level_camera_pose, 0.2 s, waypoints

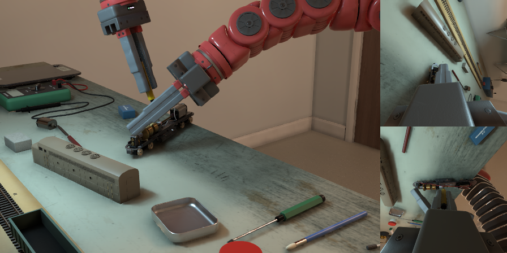R -80 193 801, 27 95 -13, 55 -5 83, 10. L -92 240 711, -78 57 -27, -61 -78 11, 0. Camera 1140, -1 32 95, 100 3 0
R480548450527595487555495583010 L477560428422557473439422511000

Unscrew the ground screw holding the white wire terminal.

R480549450527595487551497586001 L477561428423557473438422511000
